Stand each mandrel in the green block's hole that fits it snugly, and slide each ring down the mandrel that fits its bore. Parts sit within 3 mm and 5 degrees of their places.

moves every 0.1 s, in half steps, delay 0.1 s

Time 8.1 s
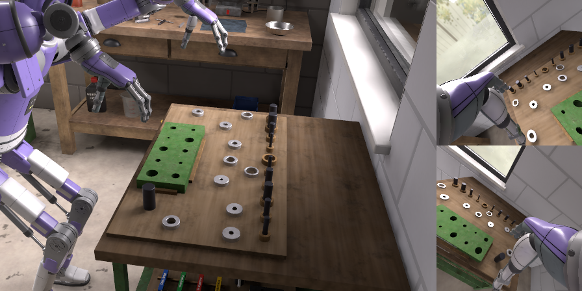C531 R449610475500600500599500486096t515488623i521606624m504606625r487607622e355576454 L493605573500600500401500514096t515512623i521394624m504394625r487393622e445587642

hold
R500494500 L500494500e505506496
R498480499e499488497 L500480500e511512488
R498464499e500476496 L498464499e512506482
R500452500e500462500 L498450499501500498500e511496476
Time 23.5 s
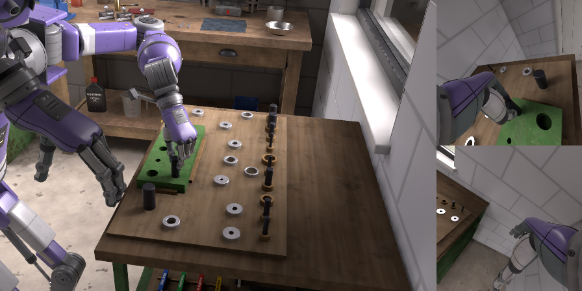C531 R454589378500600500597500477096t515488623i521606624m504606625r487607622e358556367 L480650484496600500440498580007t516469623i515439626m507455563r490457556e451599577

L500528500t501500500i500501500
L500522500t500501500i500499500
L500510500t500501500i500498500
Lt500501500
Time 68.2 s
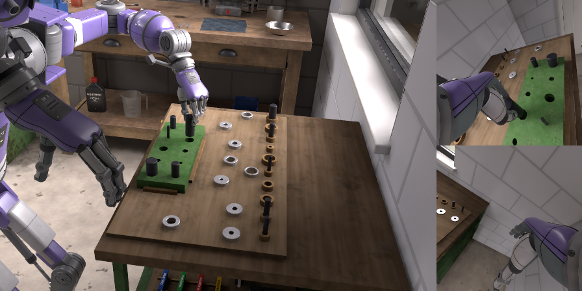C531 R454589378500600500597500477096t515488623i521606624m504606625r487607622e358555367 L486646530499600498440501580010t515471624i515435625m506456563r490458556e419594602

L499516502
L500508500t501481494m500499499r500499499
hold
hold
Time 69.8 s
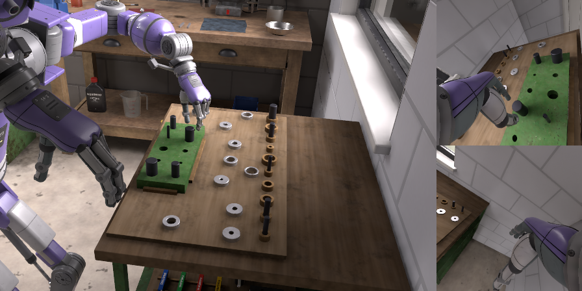C531 R454589378500600500597500477096t515488623i521606624m504606625r487607622e358555367 L491645534499600498434501575023t515479624i515427625m506456569r490458561e420593602

L573472550502464501500r500501504
L576484553502462501500
L577490554501462498500m500500502r500501502e526494489
L576496553501462498500i500501500
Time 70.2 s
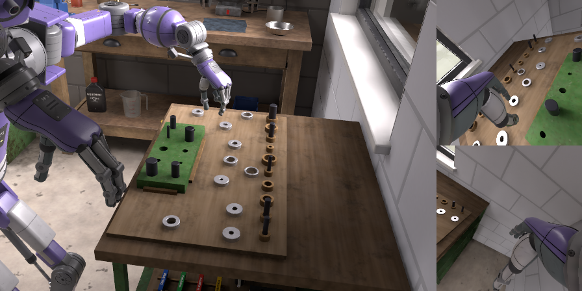C531 R454589378500600500597500477096t515488623i521606624m504606625r487607622e358555367 L505640543499600498418500557023t515479624i515427626m506456573r490459565e423594600

L576498553501462498500
L576504553503462499500
L577504554503462499500
L576506553503462499500
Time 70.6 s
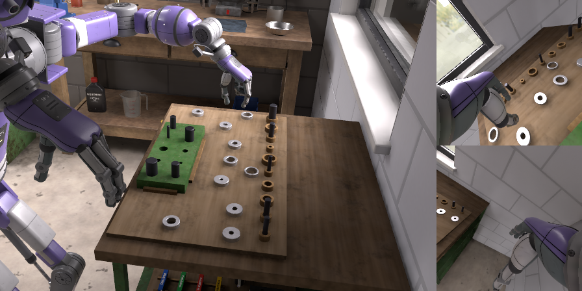C531 R454589378500600500597500477096t515488623i521606624m504606625r487607622e358555367 L523640556499600499404500528022t515479624i515428626m507456574r490460566e432594595

L576508553503462499500e542498470
L577510554501462498500e547496464
L576512553501462498500
L575516551503464499500
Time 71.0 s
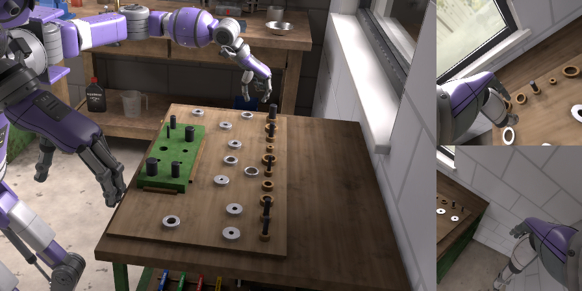C531 R454589378500600500597500477096t515488623i521606624m504606625r487607622e358556367 L538642567499600498400499504022t515479624i515428626m507456574r490460566e440593589

L570518548504466497500
L553518536504474497500
L533516523503484499500
L517510511503492499500
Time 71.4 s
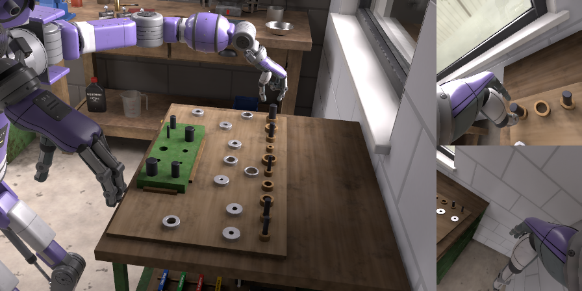C531 R454589378500600500597500477096t515488623i521606624m504606625r487607622e358556367 L551645575499600499402499482022t515479624i515428626m507456574r490460566e451595578

hold
hold
hold
hold
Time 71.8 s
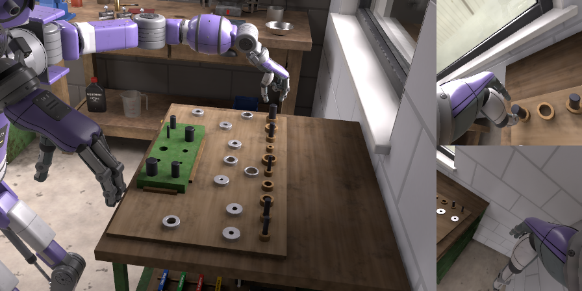C531 R454589378500600500597500477096t515488623i521606624m504606625r487607622e358556367 L552646576500600500402500480022t515479624i515428626m507456574r490460566e453595575

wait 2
L502512501
L502524501t500498500i500503500
L500534500t500495500i500506500
L501536498
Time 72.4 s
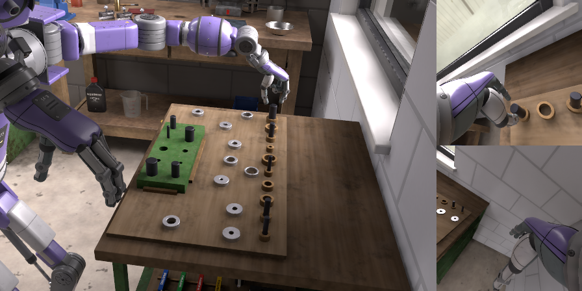C531 R454589378500600500597500477096t515488623i521606624m504606625r487607622e358556367 L552649577500600500402500480022t515479624i515428626m507456574r490460566e454596575

L501532498t500496500i500506500
L500522500t499496500i500506500
L500512500i500506500
Lt500496500i500501500
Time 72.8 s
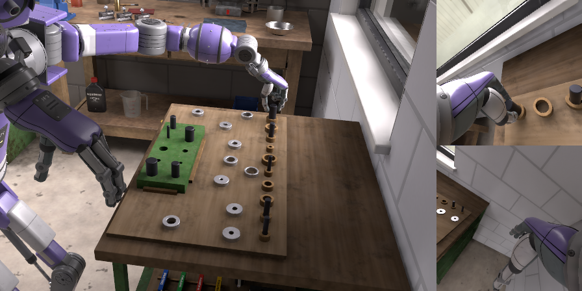C531 R454589378500600500597500477096t515488623i521606624m504606625r487607622e358556367 L552656576500600500402500480012t515473624i515436626m507456574r490460566e454600574

L500500500t501498500i501505499
Lt501490497i502513496m500500498r500499498
Lt502484495i504520493m500500497r500500497
Lt502481494i504521492m500500497
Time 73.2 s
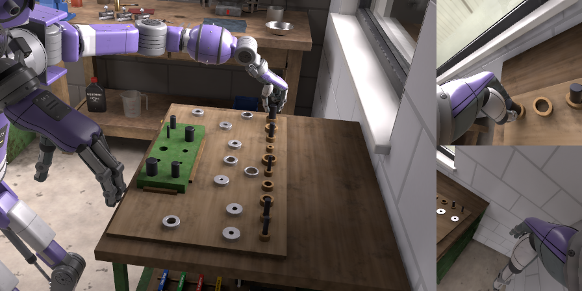C531 R454589378500600500597500477096t515488623i521606624m504606625r487607622e358556367 L552656576500600500402500480010t515472624i515437626m507456574r490460566e454600574

Lt502480494i503521492m500500497r500500497
L500496500m500500497r500500497
L500492500m500500497
L500480500m500500497r500500497
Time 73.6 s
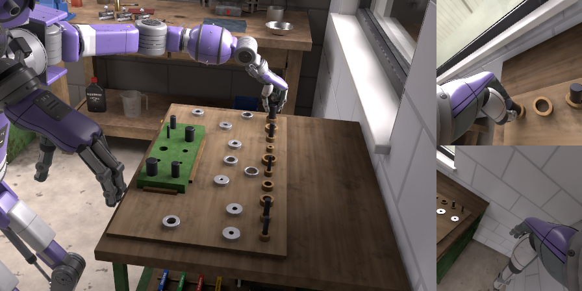C531 R454589378500600500597500477096t515488623i521606624m504606625r487607622e358556367 L552656577500600500402500480009t515471624i515438625m507456570r490460562e454600574

L497464498
L481446485500508500500m500500497r500499497
L461436472500516500500e465468547
L439442457498526499500m500500497r500499498
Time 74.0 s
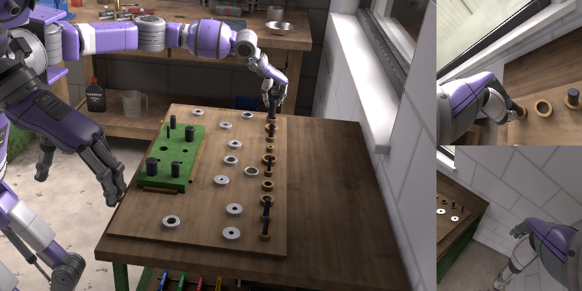C531 R454589378500600500597500477096t515488623i521606624m504606625r487607622e358556367 L551649575500600500402500482009t515471624i515439625m507456567r490460559e452597577

L421458445497534501500
L413470438499536502500m500500497r500499499
L412478435499538502500
L409484434499538502500
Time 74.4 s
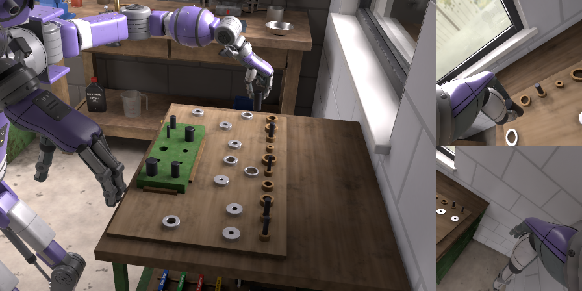C531 R454589378500600500597500477096t515488623i521606624m504606625r487607622e358555367 L535639564501600501400501504009t515471624i515439625m507456564r490458557e440593590

L409486434499538502500m500499500r500499499
L409490434499540502500
L411492434499540502500
L411494434498538503500
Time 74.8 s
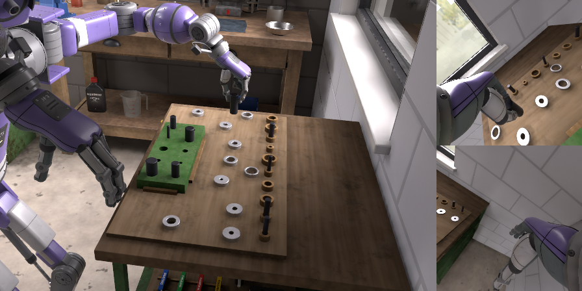C531 R454589378500600500597500477096t515488623i521606624m504606625r487607622e358555367 L516636550501600501405501532010t515471624i515439625m507455563r490457556e429592597

L411496437498538503500
L411500437499538502500
L412500435499538502500
L410502432499538502500
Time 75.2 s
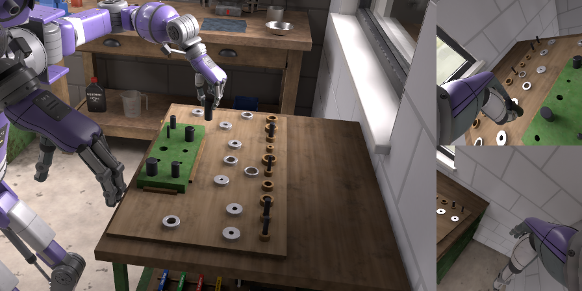C531 R454589378500600500597500477096t515488623i521606624m504606625r487607622e358555367 L494636535501600501420500560010t515471624i515439625m507455563r490457556e421592601

L412504435499538502500
L415506439499536502500
L422508443499534502500
L442508456499526502500
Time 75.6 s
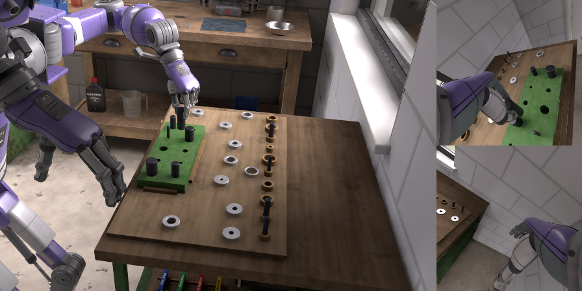C531 R454589378500600500597500477096t515488623i521606624m504606625r487607622e358555367 L478636523501600501437500577010t515471624i515439625m507455563r490457556e419592602

L464508473499516502500
L485506490
hold
L500500500
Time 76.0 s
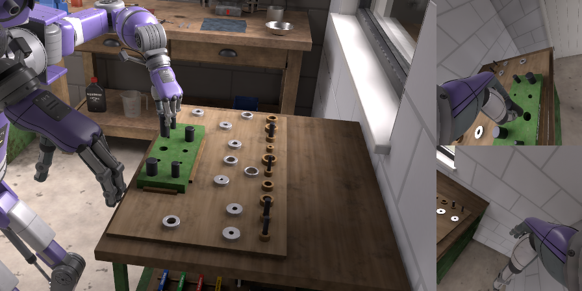C531 R454589378500600500597500477096t515488623i521606624m504606625r487607622e358555367 L469638517500600501447500585010t515471624i515439625m507455563r490457556e420592602

hold
Li503519493
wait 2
L498520499501500503500
L496542500502500505500
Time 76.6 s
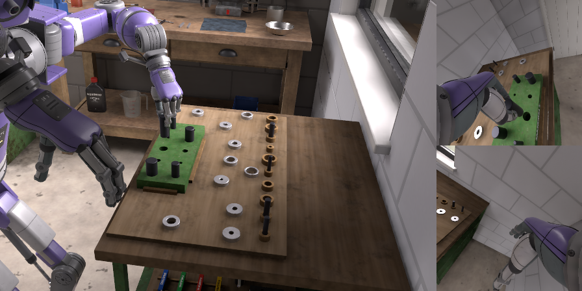C531 R454589378500600500597500477096t515488623i521606624m504606625r487607622e358555367 L469638517500600500447500585010t515471624i515438625m507455563r490457556e420592602

L497546501
L498538499
L498528499
L498518499
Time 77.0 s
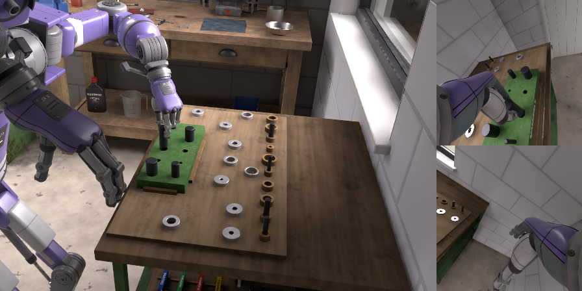C531 R454589378500600500597500477096t515488623i521606624m504606625r487607622e358555367 L469647517498600501447498585010t515471624i515438625m507455563r490457556e421594601

L500508500
hold
hold
L500516500t502484495i502515495
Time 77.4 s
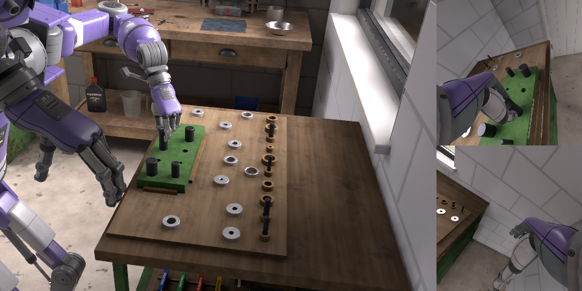C531 R454589378500600500597500477096t515488623i521606624m504606625r487607622e358555367 L469650517498600501447498585010t515471624i515438625m507455563r490457556e421595601

L500528500t501495499i501505499
L500522500t500501500i500499500
L500508500i500499500
L500504500t500502500i500498500
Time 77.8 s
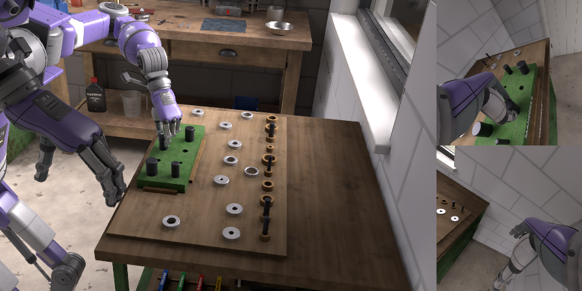C531 R454589378500600500597500477096t515488623i521606624m504606625r487607622e358555367 L469654517498600501447498585011t515472624i515437626m507455563r490457556e421595601

L500500500t500502500i500498500
L500484500t500505500i500494500m500501502r500501502
L503466499t500505500i500493500m500499504r500501505
L519444495t500503500m500501506r500503506
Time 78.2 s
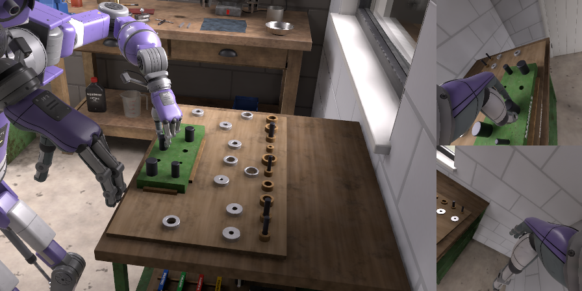C531 R454589378500600500597500477096t515488623i521606624m504606625r487607622e358555367 L469653517498600501447498585016t515475624i515434626m507455563r490457556e421595601

L540430490500498500500t500495500i500503500m499501510r500502508
L569440483t500494499i500506499m499502507
L590456477500498500500t501489498i501512498m500501502r500500502
L599476475500496500500t500499500i500501500m500500501r500500501e574500454
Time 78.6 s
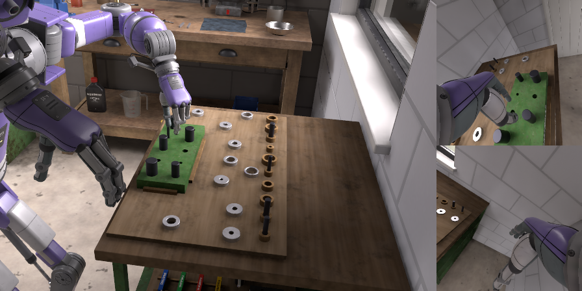C531 R454589378500600500597500477096t515488623i521606624m504606625r487607622e358555367 L480639514498600501446498584013t515474624i515434625m506457573r490460565e431595596

L601488474499496497500t500495499i500505499m500499500e568498451
L601498474499496497500t499503501i499497501m500500502r500500501e562504450
L603504475499496497500t500498499i500503499m500500501e561508444
L606512474499496497500t500502501i500497501e558508441
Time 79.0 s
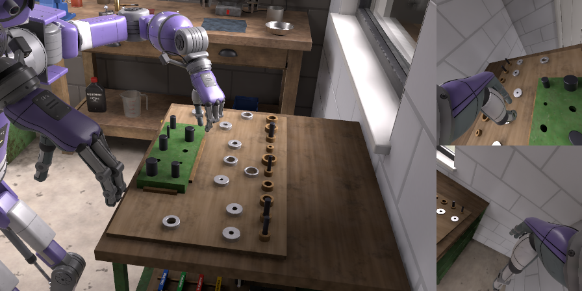C531 R454589378500600500597500477096t515488623i521606624m504606625r487607622e358555367 L499637509498600500444498583008t515470623i516438625m506456573r490460566e442595587

L603516475499496497500
L604520473500496496500
L601522474500496496500i499499500
L592526478
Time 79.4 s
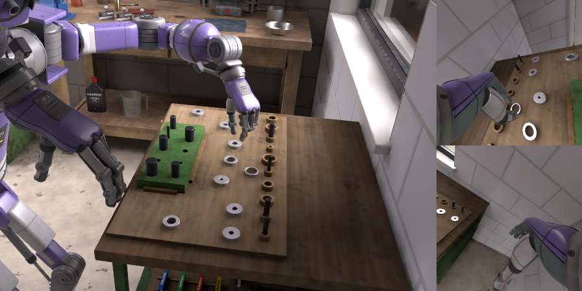C531 R454589378500600500597500477096t515488623i521606624m504606625r487607622e358555367 L522640503498600500442499582011t515472624i516435626m506457574r490460566e455597573

L584528480500496496500
L561526486
L535520494
L517510498501498498500
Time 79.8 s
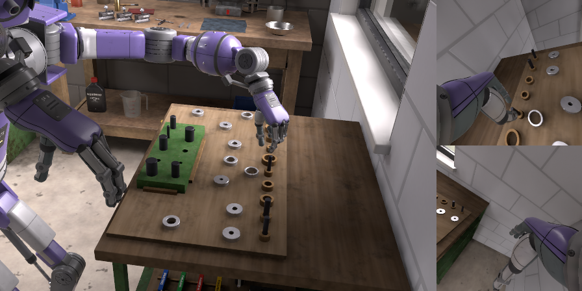C531 R454589378500600500597500477096t515488623i521606624m504606625r487607622e358555367 L539645498499600500441500581011t515472624i515435625m506457574r490460566e463600557

hold
hold
hold
hold
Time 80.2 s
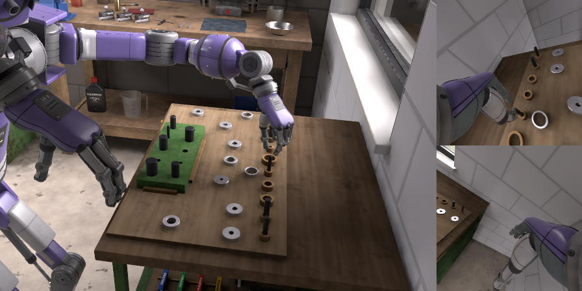C531 R454589378500600500597500477096t515488623i521606624m504606625r487607622e358555367 L541646498500600500440500580011t515472624i515435625m506457574r490460566e464600554

hold
hold
L500512500
L501524503t500497500i500503500
L501536503t500495500i501505500e500510500
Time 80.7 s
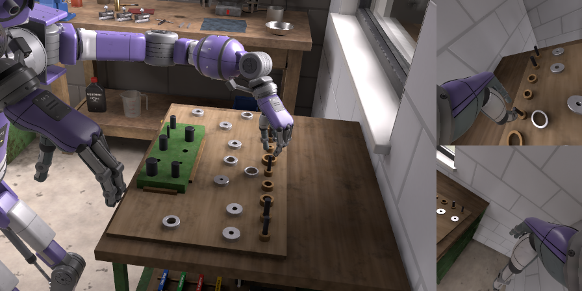C531 R454589378500600500597500477096t515488623i521606624m504606625r487607622e358555367 L541649498500600500440500580010t515471624i515436625m506457574r490460566e464602554

L500538500t500495500i501505500
L500532500t500495500i501505500
L500522500t500496500i500505500
Lt500496500i500505500
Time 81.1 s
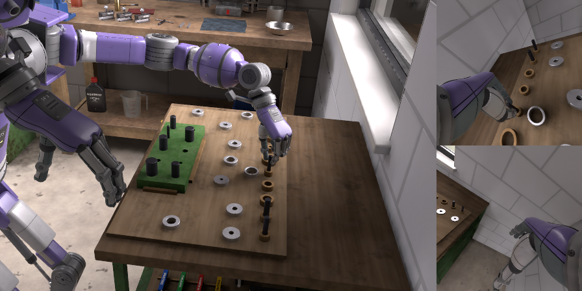C531 R454589378500600500597500477096t515488623i521606624m504606625r487607622e358556367 L541655499500600500440500580001t515465624i516442626m506457574r490460566e464604554

L500504500t500495500i501506500
Lt500497499i501504499
Lt500493497i501508497m500500498r500500498
Lt501489496i502511495m500500497r500500497
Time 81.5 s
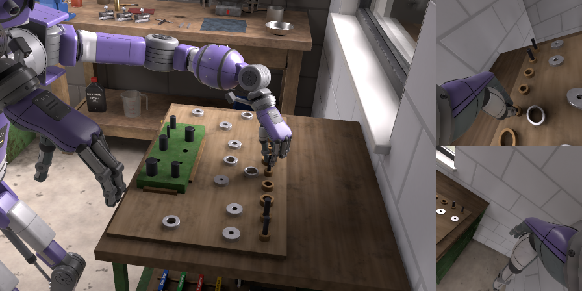C531 R454589378500600500597500477096t515488623i521606624m504606625r487607622e358556367 L541656498500600500440500580000t515465625i516444626m506457574r490460565e464604554

Lm500500497
Lt501488496i502511496m500500497r500500497
L500496500m500500497r500500497
L500494500m500500497
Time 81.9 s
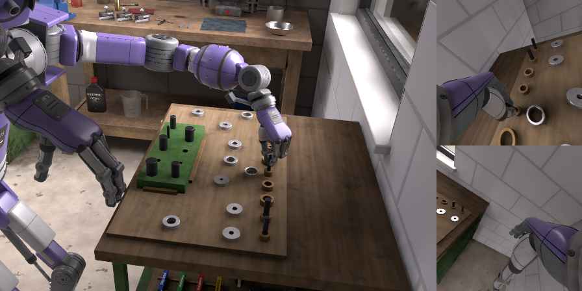C531 R454589378500600500597500477096t515488623i521606624m504606625r487607622e358556367 L541656498500600500440500580000t515464624i517444625m506456570r490460562e464604554

L500488500m500500497r500499497
L500484500
L500478500t502489497m500500497r500499497
L500478500
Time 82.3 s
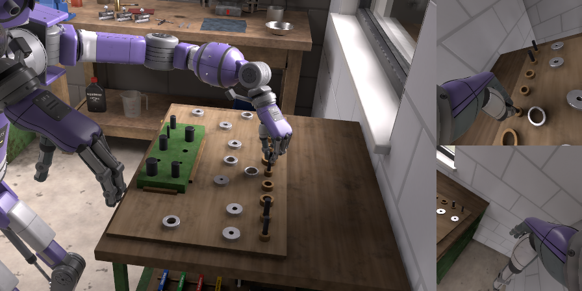C531 R454589378500600500597500477096t515488623i521606624m504606625r487607622e358556367 L541653498500600500440500580000t515463624i516444626m506456567r490459559e464603554

L500484500m500500497r500499498
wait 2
Lm500499498r500499499
L498500499
L487492499
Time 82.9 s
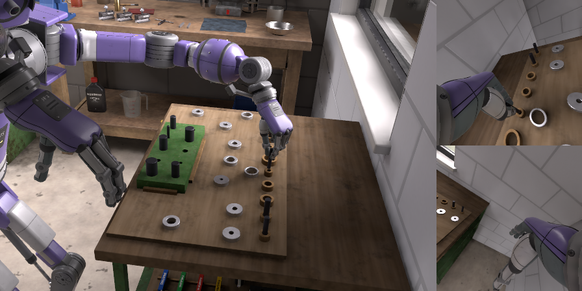C531 R454589378500600500597500477096t515488623i521606624m504606625r487607622e358556367 L541650499500600500440500580000t515463624i516444626m507456564r490458556e464602555

L471484502
L443476503
L418474503e467482571
L403474501
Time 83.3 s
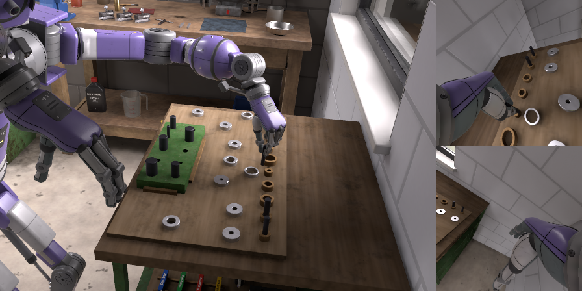C531 R454589378500600500597500477096t515488623i521606624m504606625r487607622e358555367 L532647499500600500440500580000t515463624i516444626m507455562r490457556e459600566

L399476501
L396478502
L394476501
L396480502
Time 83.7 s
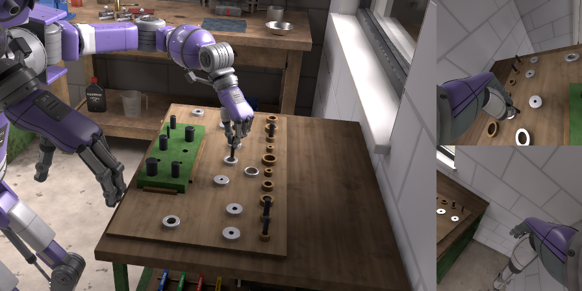C531 R454590378500600500597500477096t515488623i521606624m504606625r487607622e358555367 L513642499501600500440500580000t515463624i516444626m507455562r490457556e452598577

L396482502e459484546
L401486502
L412490502
L438500500t503489497
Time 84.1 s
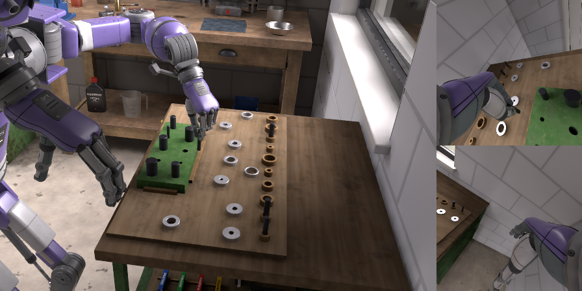C531 R454589378500600500597500477096t515488623i521606624m504606625r487607622e358555367 L488638500501600500440500580000t515463624i516444626m507455562r490457556e442595588

L464504499
L482504499
hold
hold
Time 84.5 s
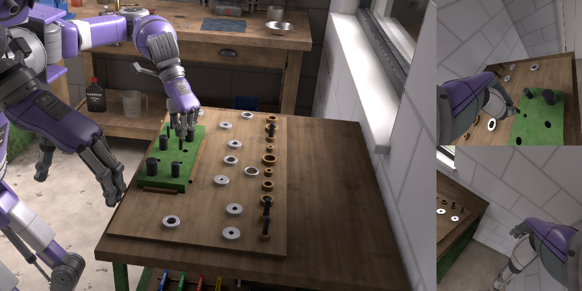C531 R454589378500600500597500477096t515488623i521606624m504606625r487607622e358555367 L481638500500600500440500580000t516463624i516444626m507455562r490457556e440595589

hold
hold
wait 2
L501522498504500497500
L500542496507500495500
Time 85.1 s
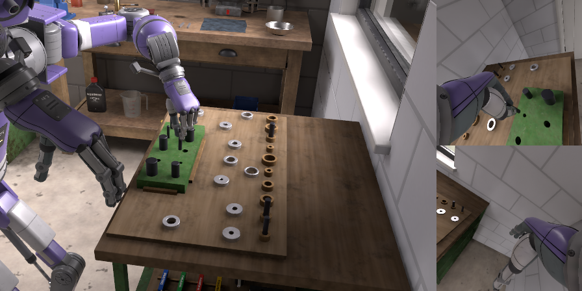C531 R454589378500600500597500477096t515488623i521606624m504606625r487607622e358555367 L481639500500600500440500580000t516463625i516444626m507455562r490457556e440595589

L498546495
L499540497504500497500
L500530500
L500520500
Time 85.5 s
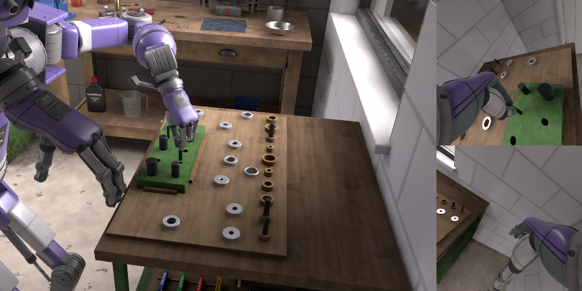C531 R454589378500600500597500477096t515488623i521606624m504606625r487607622e358555367 L481647499502600504440498580000t516463625i516444626m507455562r490457556e441598588

hold
L500502500
hold
hold
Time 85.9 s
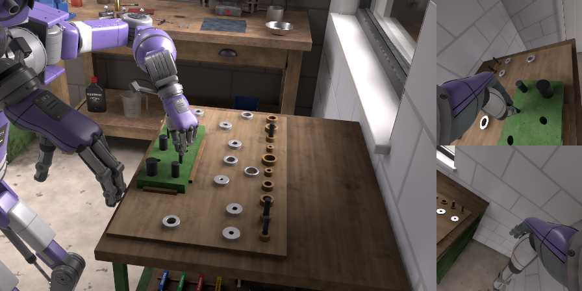C531 R454589378500600500597500477096t515488623i521606624m504606625r487607622e358555367 L481650499503600504440498580000t516463625i516444626m507455562r490457556e441599588

L500516500t501494498i501506498
L500530500t500499500i500501500
L500524500t500501500i500499500
L500510500t500502500i500498500
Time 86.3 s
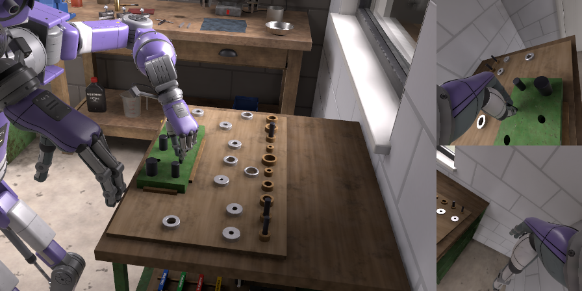C531 R454589378500600500597500477096t515488623i521606624m504606625r487607622e358555367 L481654499503600504440498580000t516464625i516443626m507455562r490457556e441600588

Lt500502500i500498500
L500498500t500503500i499497500
L500482500t500506500i499494500m500501504r500501504e501486503
L505464503t500505500r500501505
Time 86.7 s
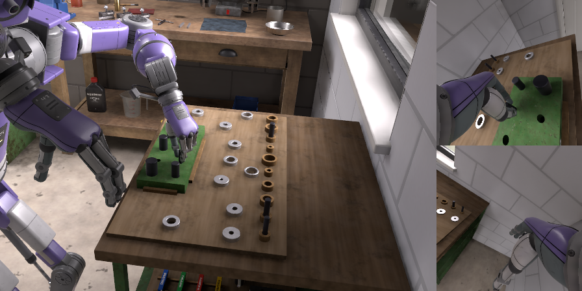C531 R454590378500600500597500477096t515488623i521606624m504606625r487607622e358555367 L481653499503600504440498580005t516468625i516439626m507455563r490457556e441600588

L523452517499496502500m500501508r500501505
L546446532499492502500t499500500i499499500m500500504r500501505
L569454549497490501500t499504500i499496500m500500503r500501505
L584468558498488499500m500500502r500501504
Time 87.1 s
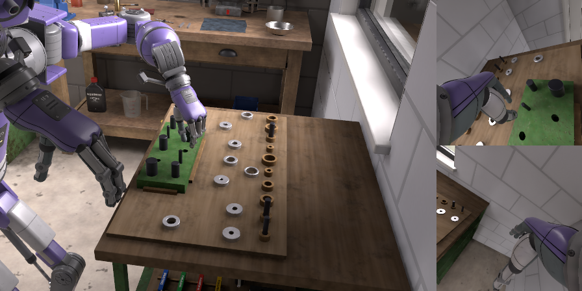C531 R454589378500600500597500477096t515488623i521606624m504606625r487607622e358555367 L490643505502600503436499577010t515471625i515435626m507456569r490459563e440596589

L591482562498486499500
L590492564499486502500m500500502
L590498564499486502500m500500502r500500501
L591500562498486499500m499500502e517496486
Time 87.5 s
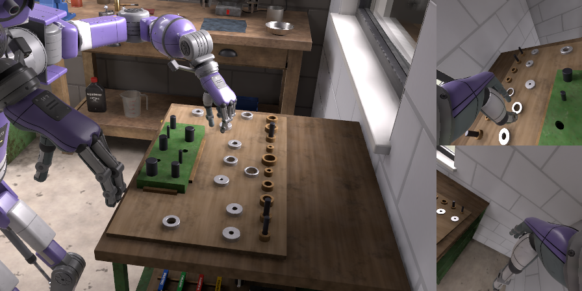C531 R454589378500600500597500477096t515488623i521606624m504606625r487607622e358555367 L508640518501600502430499571015t515475625i515432626m507457572r490459565e440596589

L591504562498486499500m499500502
L592506565500486500500
L590512564500486500500m500500501
L589514563500486500500
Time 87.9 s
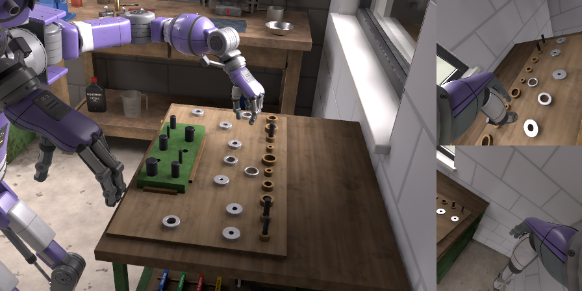C531 R454589378500600500597500477096t515488623i521606624m504606625r487607622e358556367 L527641531500600501423499564015t515475625i515432626m506457574r490459566e445596585

L584516558499488497500
L577518552499488497500
L557518538501490498500
L533516523
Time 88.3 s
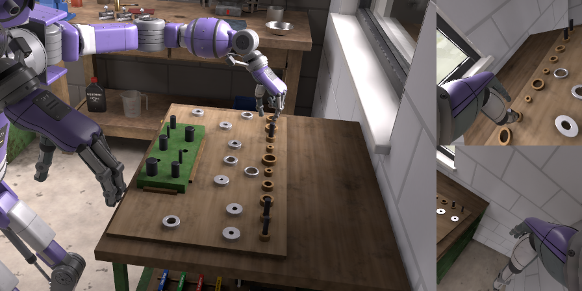C531 R454589378500600500597500477096t515488623i521606624m504606625r487607622e358555367 L546645544499600499417500556015t515475625i515431626m506457574r490459566e455598573

L515510510501498498500
hold
hold
hold
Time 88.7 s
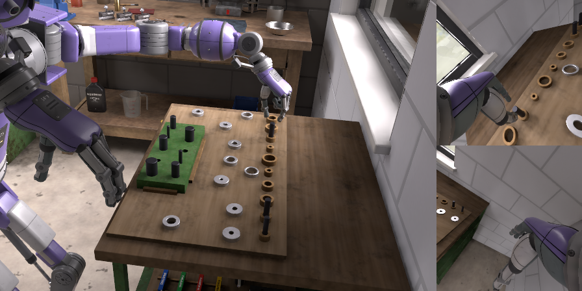C531 R454589378500600500597500477096t515488623i521606624m504606625r487607622e358555367 L547646545500600500417500555015t515475625i515431626m506457574r490459566e456599571

hold
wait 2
L500512500
L502524501t500496500i500505500
L500534500t501494500i501507500
